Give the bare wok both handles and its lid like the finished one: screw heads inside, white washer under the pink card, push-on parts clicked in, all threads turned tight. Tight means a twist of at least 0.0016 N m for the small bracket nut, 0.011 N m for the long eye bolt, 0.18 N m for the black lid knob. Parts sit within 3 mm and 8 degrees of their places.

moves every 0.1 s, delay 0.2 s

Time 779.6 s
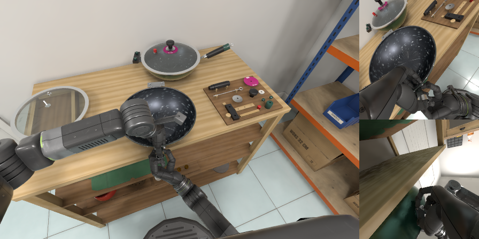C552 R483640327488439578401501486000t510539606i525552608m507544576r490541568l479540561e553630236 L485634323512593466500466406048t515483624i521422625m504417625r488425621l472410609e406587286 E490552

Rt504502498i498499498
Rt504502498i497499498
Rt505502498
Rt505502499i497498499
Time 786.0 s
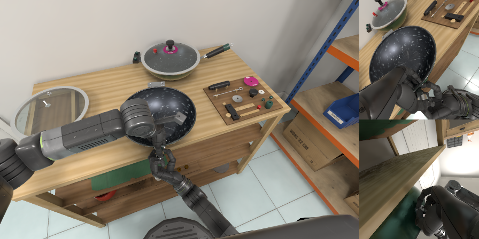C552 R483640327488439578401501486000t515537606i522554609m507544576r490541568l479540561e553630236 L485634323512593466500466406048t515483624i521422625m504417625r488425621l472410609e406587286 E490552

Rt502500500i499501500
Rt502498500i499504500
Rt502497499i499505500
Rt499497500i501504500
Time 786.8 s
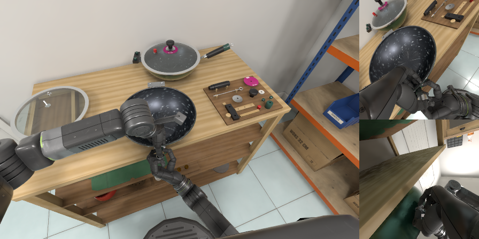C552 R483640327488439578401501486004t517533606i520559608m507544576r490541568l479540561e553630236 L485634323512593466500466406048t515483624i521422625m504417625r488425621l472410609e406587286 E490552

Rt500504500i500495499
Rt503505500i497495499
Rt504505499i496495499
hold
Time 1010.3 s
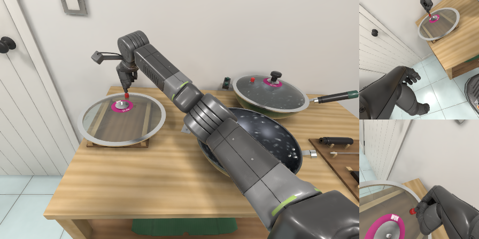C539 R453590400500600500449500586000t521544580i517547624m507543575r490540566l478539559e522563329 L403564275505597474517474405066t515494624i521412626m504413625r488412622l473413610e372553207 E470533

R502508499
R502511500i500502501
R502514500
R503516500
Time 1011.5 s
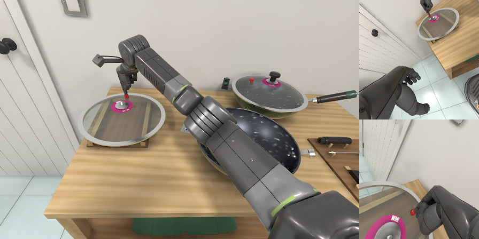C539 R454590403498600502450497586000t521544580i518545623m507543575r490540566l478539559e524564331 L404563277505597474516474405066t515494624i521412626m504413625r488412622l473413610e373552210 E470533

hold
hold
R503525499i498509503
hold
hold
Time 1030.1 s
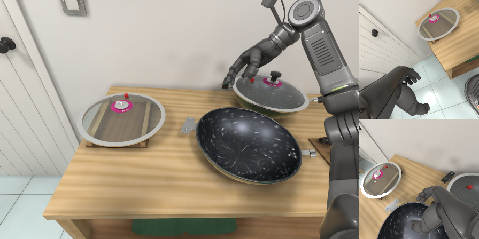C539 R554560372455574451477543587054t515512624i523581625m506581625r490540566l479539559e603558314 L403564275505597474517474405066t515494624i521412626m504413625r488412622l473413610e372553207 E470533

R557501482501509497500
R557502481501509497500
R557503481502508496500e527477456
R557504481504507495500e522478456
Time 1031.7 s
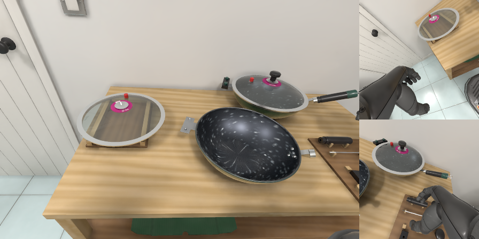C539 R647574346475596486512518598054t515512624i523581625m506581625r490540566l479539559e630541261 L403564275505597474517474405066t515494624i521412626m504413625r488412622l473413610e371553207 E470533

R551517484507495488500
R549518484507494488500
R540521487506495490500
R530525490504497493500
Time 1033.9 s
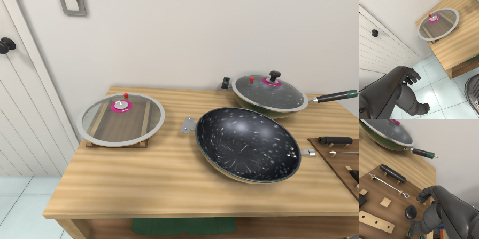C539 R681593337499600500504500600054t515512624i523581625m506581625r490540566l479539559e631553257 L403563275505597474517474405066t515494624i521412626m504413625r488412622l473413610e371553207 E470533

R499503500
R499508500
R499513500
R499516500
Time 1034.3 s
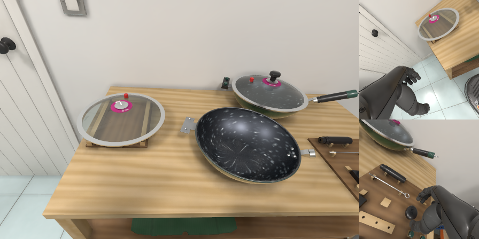C539 R681595337500600500504500600054t515512624i523581625m506581625r490540566l479539559e631553257 L403563275505597474517474405066t515494624i521412626m504413625r488412622l473413610e371553207 E470533

R499515500
R499511500
R498507500
R498505500
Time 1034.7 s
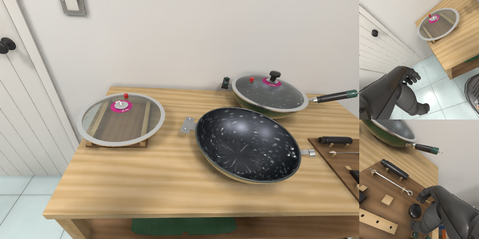C539 R681601337499600500504500600054t515512624i523581625m506581625r490540566l479539559e631556256 L403563275505597474517474405066t515494624i521412626m504413625r488412622l473413610e371553207 E470533

hold
R499499500500501499500
hold
R499499500
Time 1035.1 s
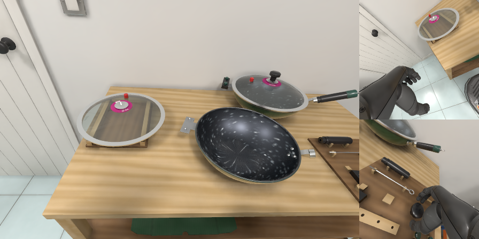C539 R681603337500600500504500600054t515512624i523581625m506581625r490540566l479539559e631558256 L403563275505597474517474405066t515494624i521412626m504413625r488412622l473413610e371553207 E470533

Rt500503500i500497500m500497500
Rt500506500i500495500m500495500
Ri500495500m500495500
Rt500504500i500495500m500495500
R499498500t500504500i500495500m500495500
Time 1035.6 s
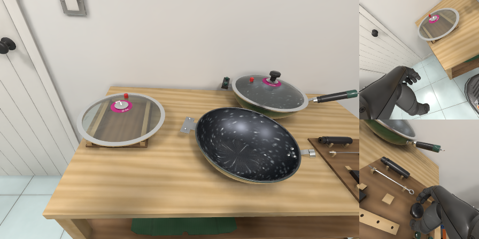C539 R681603337500600500505500600049t515515624i523579625m506579625r490540566l479539559e631558256 L403563275505597474517474405066t515494624i521412626m504413625r488412622l473413610e371553207 E470533

Ri500495500m500495500
Rt500504500i500495500m500495500
Rt500499500i500495500m500501500
Rt500501500i500499500m500499500
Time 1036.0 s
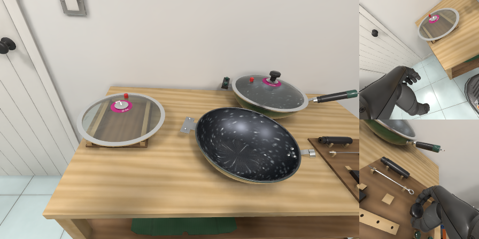C539 R681603337500600500505500600039t515519624i523572626m506573625r490540566l479539559e631557256 L403563275505597474517474405066t515494624i521412626m504413625r488412622l473413610e371553207 E470533

Rt500507499i500498499m500497499r500500499l500500499
Rt501513498i500496499m500494498r500500497l500500497
Rt500510498i500496499m500496498l501500497
Rt500510498i499495499m500495498r500500497
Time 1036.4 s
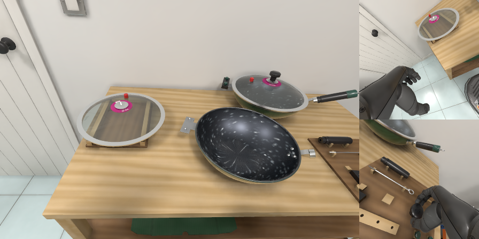C539 R681603337500600500505500600038t515519625i524570626m506572625r490540566l479539559e631557256 L403563275505597474517474405066t515494624i521412626m504413625r488412622l473413610e371553207 E470533

Rm500495499r500500497l501501498
Rt501510498l501501498
Rm500494499r500500497l500500498
Rl500500498
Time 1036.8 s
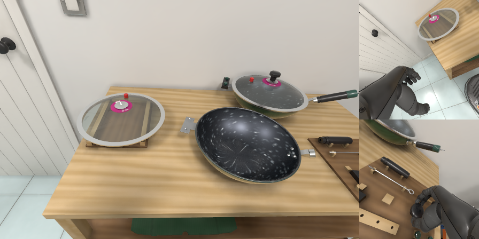C539 R681603337500600500505500600036t515520624i524570625m506572625r490540562l479540556e631557256 L403563275505597474517474405066t515494624i521412626m504413625r488412622l473413610e371553207 E470533

Rt501511498r500501497l500500498
Ri499494499l500501498
Rt501512498m500494498r500501498l500501498
R499495500r500501498
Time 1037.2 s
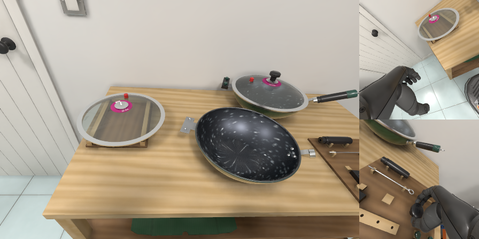C539 R681603337500600500505500600036t516520624i524570625m506571625r490540559l479540553e631557256 L403563275505597474517474405066t515494624i521412626m504413625r488412622l473413610e371553207 E470533

R499491500l500501499
R498483500t501513498r500501499
R498476500
R496467501500499500500r499502499
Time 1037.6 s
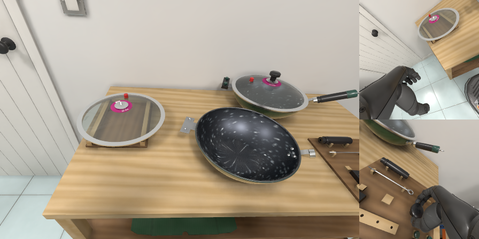C539 R681602337500600500505500600036t516520624i523570625m506571625r490541557l478541551e631557256 L403563275505597474517474405066t515494624i521412626m504413625r488412622l473413610e371553207 E470533

R491462502i499493498m500493498
R477465505500497500500t500514497
R463471507499495501500
R454477509499494501500
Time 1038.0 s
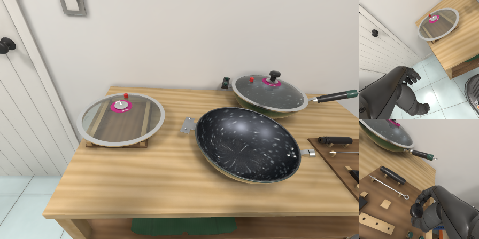C539 R680590337500600500504500600035t516520624i523570625m506571625r490543556l478542551e631552256 L403563275505597474517474405066t515494624i521412626m504413625r488412622l473413610e371553207 E470533

R451481510499494501500
R450483510499494501500e499489492
R449483510498494502500
R449484509498493501500
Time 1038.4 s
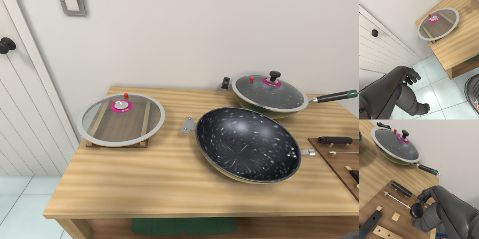C539 R663580340499600499496501600035t515520624i523570625m506571625r490543556l478542551e631548251 L403564275505597474517474405066t515494624i521412626m504413625r488412622l473413610e371553207 E470533

R449485510499493501500
R449487510499494501500
R449487510499494501500
R449487510500494501500
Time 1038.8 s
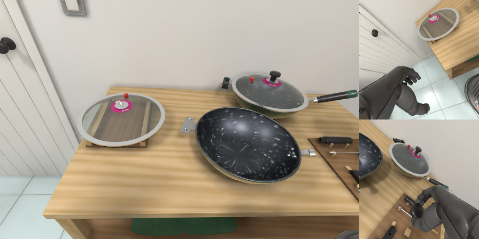C539 R642573344499600497487503599035t515520624i523570625m506571625r490543556l478542551e630544250 L403563275505597474517474405066t515494624i521412626m504413625r488412622l473413610e371553207 E470533

R449487510500494501500
R449488510499494501500
R449490510499493500500
R448491510499493500500
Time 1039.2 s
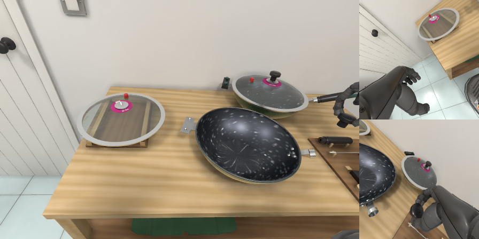C539 R621568348498600496478504598035t515521624i523570625m506571625r490543556l478542551e630541253 L403563275505597474517474405066t515494624i521412626m504413625r488412622l473413610e371553207 E470533

R448491510500494500500
R448491510500494501500
R448491509500494501500
R449493509500494500500
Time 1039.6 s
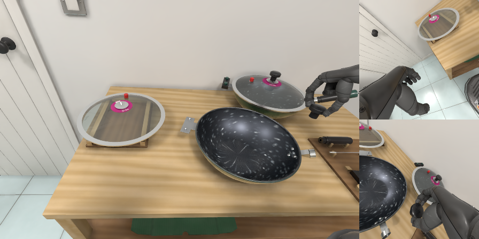C539 R600565352499600494469505595035t515521624i523570625m506571625r490543556l478542551e629540262 L403564275505597474517474405066t515494624i521412626m504413625r488412622l473413610e372553207 E470533

R448494510500494500500
R447495510500494500500
R447495510500493500500
R449496509500493500500
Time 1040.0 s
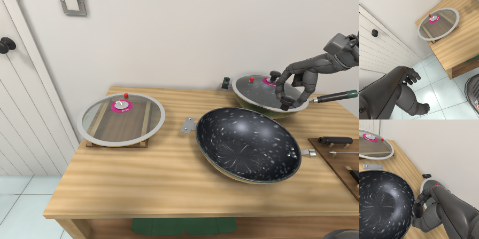C539 R578562356499600494461505592035t515521624i523570625m506571625r490543556l478542551e627542276 L403564275505597474517474405066t515494624i521412626m504413625r488412622l473413610e372553207 E470533

R448496509500494500500
R448497509500494500500e464529555
R448498509501494500500e460522549
R447498509501494500500e460516542
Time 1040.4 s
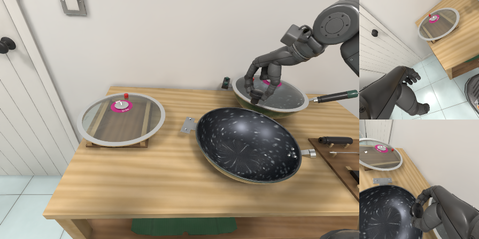C539 R556561360500600493453506588035t515521624i523570625m506571625r490543556l478542551e618552298 L403564275505597474517474405066t515494624i521412626m504413625r488412622l473413610e372553207 E470533

R448499508501494500500t502514497
R449500508501494500500
R449501508501494500500
R449501509501494500500
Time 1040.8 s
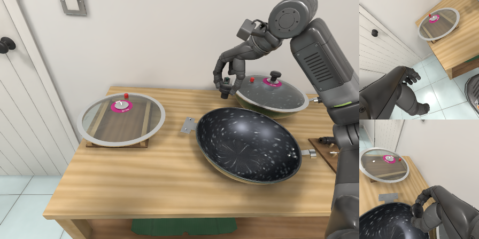C539 R535561364500600494445505583035t515521624i523570625m506571625r490543556l478542551e601560316 L403564275505596474517474405066t515494624i521412626m504413625r488412622l473413610e372553207 E470533

R449502508501494500500
R449503508501494500500
R450504508502494501500
R450505508502494501500
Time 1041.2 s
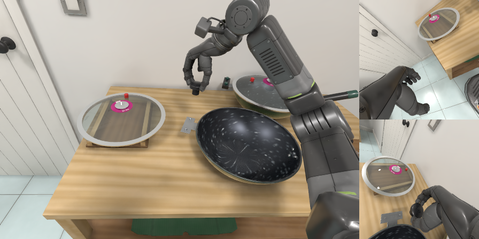C539 R513562368501600495438505578035t516521624i523570625m506571625r490543556l478542551e583561327 L403564275505596474517474405066t515494624i521412626m504413625r488412622l473413610e372553207 E470533

R449505509502494501500
R450506509502494500500
R450507508501494501500
R450507508501494501500
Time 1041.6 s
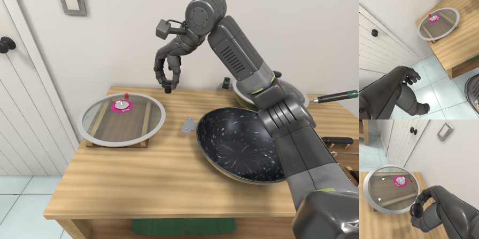C539 R492564372501600497431503573035t516521624i523570625m506571625r490543556l478542551e566562332 L403564275505597474517474405066t515494624i521412626m504413625r488412622l473413610e372553207 E470533

R452508509502494501500
R454508508502495501500t500514497i500494499
R457508507502495501500
R465511506502496501500
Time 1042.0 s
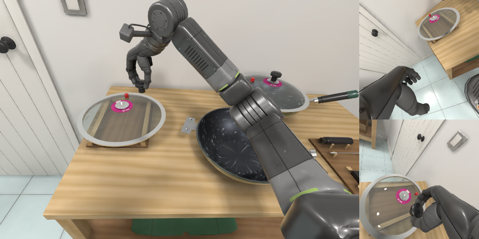C539 R468568376501600498424502565035t516521624i523570625m506571625r490543556l478542551e544560334 L403564275505597474517474405066t515494624i521412626m504413625r488412622l473413610e372553207 E470533

R474515505501497501500
R487516503
R496516501e500506500
R501512500
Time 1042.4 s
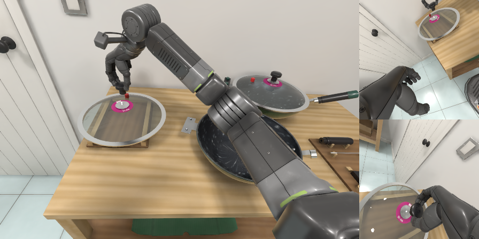C539 R455573379501600500421501561035t516521624i524570625m506571625r490543556l478542551e536560333 L403564275505597474517474405066t515494624i521412626m504413625r488412622l473413610e373553207 E470533

R502507500
hold
hold
hold
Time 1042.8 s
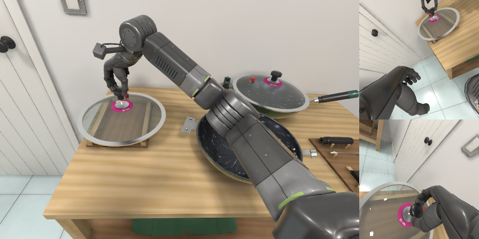C539 R454578379500600500421500561035t516521624i524570625m506571625r490543556l478542551e536562332 L403563275505597474517474405066t515494624i521412626m504413625r488412622l473413610e372552207 E470533

R501499499
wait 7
R503499499
hold
hold
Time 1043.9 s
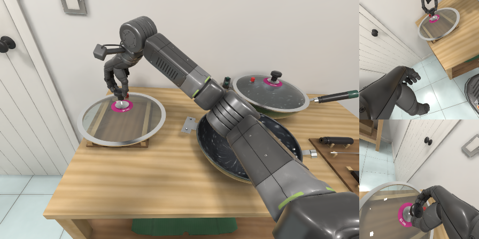C539 R454578379500600500421500561035t516521624i524570625m506571625r490543556l478542551e536563332 L403563275505597474517474405066t515494624i521412626m504413625r488412622l473413610e372553207 E470533

hold
R501502498
R501506498
R501509498
R501508499
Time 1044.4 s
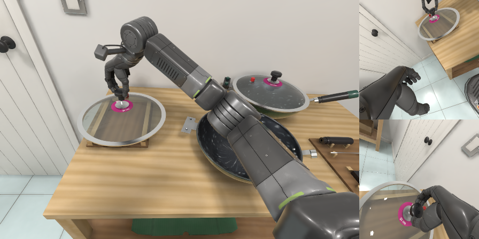C539 R454579379500600500421500561035t516521624i524570625m506571625r490543556l478542551e537563332 L403563275505597474517474405066t515494624i521412626m504413625r488412622l473413610e372553207 E470533

R501505499
R502502499
R502499499
hold
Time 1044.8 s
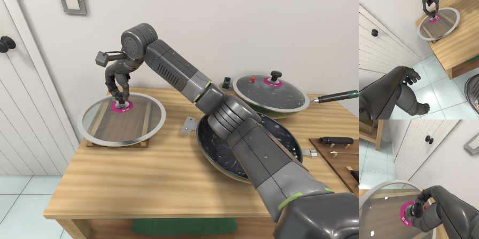C539 R454583379500600500421500561035t515521624i524570625m506572625r490543556l478542551e538566332 L403564275505597474517474405066t515494624i521412626m504413625r488412622l473413610e372553207 E470533

hold
Rt500504499i500499499m500499499r500500501l500500501
Rt500496500i502504500m499504500r500499502
Rt499495500i503503500m499504500r500499502l500499502
Rt497496500i504501500m502503500r500499502l501499502
Rt494498500i506498500m506502500r500500502
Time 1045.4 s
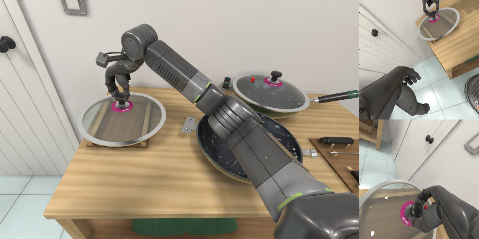C539 R454583378500600500421500561041t515518624i526573625m506575625r490542557l478542552e538566332 L403563275505597474517474405066t515494624i521412626m504413625r488412622l473413610e372552207 E470533

Rt492500500i506496500m508502500l501500502
Rt494502500i504496500m506500500r500500501
Rt498506500i500495500m503497500r500500501
Rt501511499i497493499m500493499
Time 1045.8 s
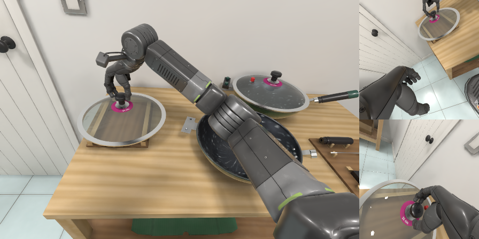C539 R454583379500600500421500561043t508517624i533571625m513577625r490542559l478541554e538566332 L403563275505597474517474405066t515494624i521412626m504413625r488412622l473413610e372553207 E470533

Rt503513499i496493499m498491499r500500501l500500501
Rt505510499i496495499
Rt506510499m497493499
Rt507510498i495497499m496493498
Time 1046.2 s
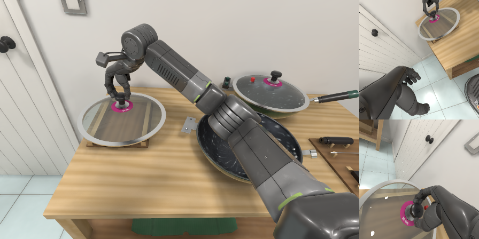C539 R454583378500600500421500561033t507522624i531567625m514574625r490542561l478541555e538566332 L403564275505597474517474405066t515494624i521412626m504413625r488412622l473413610e372553207 E470533

Rt508510498i494497499m495493498
Rt509510498i493498499m494492498
Rt509511498i493497499m494492498
Rt508512498i493496499m494491499
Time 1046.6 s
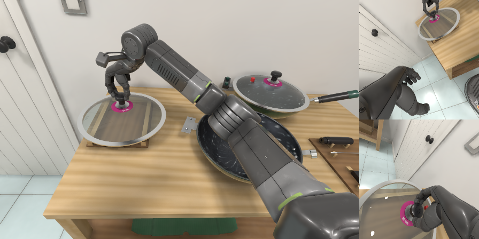C539 R454583379500600500421500561035t512521624i527570626m509573625r490542561l478541556e538565332 L403564275505597474517474405066t515494624i521412626m504413625r488412622l473413610e372553207 E470533

Rt507512498i494496499m495491499r500500501
Ri495495499
Rt503500500i497501500m497499500
Rt503497500i499504500m497502500
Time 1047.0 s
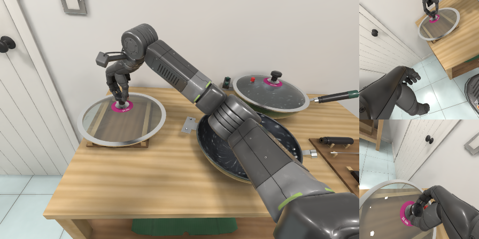C539 R454583379500600500421500561034t521522624i518573626m501570626r490542561l478541556e538565332 L403563275505597474517474405066t515494624i521412626m504413625r488412622l473413610e372552207 E470533

Rt502496500i501504500m497503500
Rt498496500i505502500m502504500
Rt490496500i510498500m509506500
Rt485498500i514494500m514505500
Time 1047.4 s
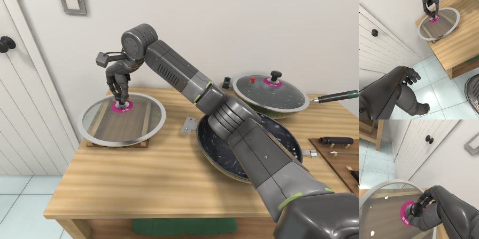C539 R454583378500600500421500561040t525520624i517577626m497572626r490542562l478541556e538566332 L403563275505597474517474405066t515494624i521412626m504413625r488412622l473413610e372553207 E470533

Rt485499500i512493500m513503500
Rt492504499i506493499m508499499
Rt498509499i499493499m503495499
Rt502513499i496492499m500492499
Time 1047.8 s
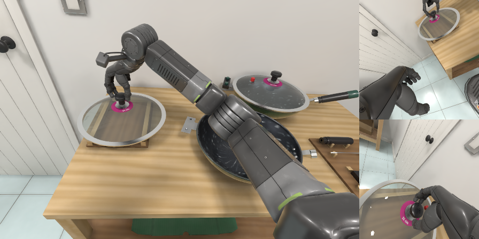C539 R454583378500600500421500561042t508517624i533571626m512577626r490542562l478541556e538566332 L403563275505597474517474405066t515494624i521412626m504413625r488412622l473413610e372553207 E470533

Rt505511499i496494500m498492499
Ri496496500
Rt506509498i495497499m497493498
Rt507510498i494497498m495493498
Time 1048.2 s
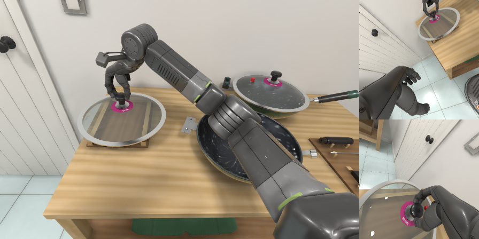C539 R454582378500600500421500561033t508522624i531566626m514574626r490542562l478541556e538565332 L403564275505597474517474405066t515494624i521412626m504413625r488412622l473413610e372553207 E470533

Rt508510498i494497498m494492498
Rt509511498i493497499m493492498
Rt509511498i493497499m494491498
Rt508512498i493496499m495491498
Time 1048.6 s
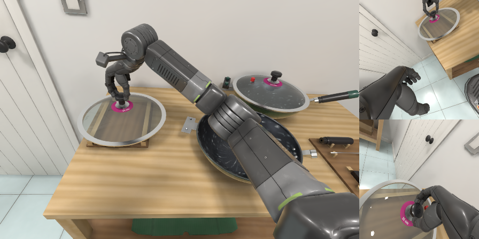C539 R454583378500600500421500561035t513521624i526570625m508573626r490542562l478541556e538565332 L403564275505597474517474405066t515494624i521412626m504413625r488412622l473413610e372552207 E470533

Ri494495499m496491498
Rt504501500i496500500m497498500
Rt503498500i499502500m497501500
Rt503496500i500504500m497503500
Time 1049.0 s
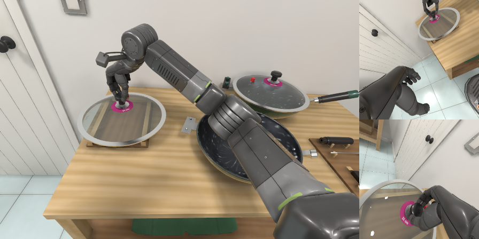C539 R454583378500600500421500561034t522522624i517573626m500569625r490542562l478541556e538565332 L403563275505597474517474405066t515494624i521412626m504413625r488412622l473413610e372552207 E470533

Rt500496500i503503500m500503500
Rt493496500i508500500m506505500
Rt486497500i513496500m512505500
Rt484499500i513493500m514504500
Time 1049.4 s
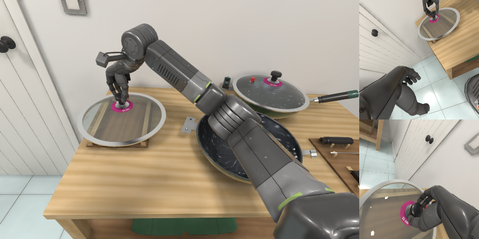C539 R454583378500600500421500561043t523518624i521577626m499573626r490542562l478541556e538565332 L403563275505597474517474405066t515494624i521412626m504413625r488412622l473413610e372553207 E470533

Rt489502500i508493500m510501500
Rt496507499i501493499m505497499
Rt501512499i497493499m501493499
Rt503513498i496493499m499491499
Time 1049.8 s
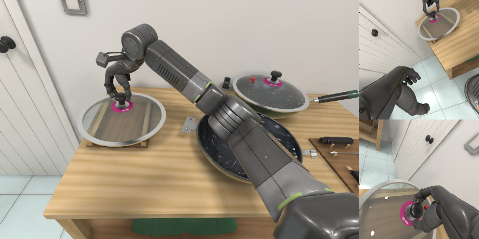C539 R454583379500600500421500561041t507518624i533569626m513577626r490542562l478541556e538566332 L403563275505597474517474405066t515494624i521412626m504413625r488412622l473413610e372553207 E470533

Rt505510499i496495499
Rt506509499i496496499m497493499
Rt507509498i495497499m496493498
Rt508510498i494497499m494493498
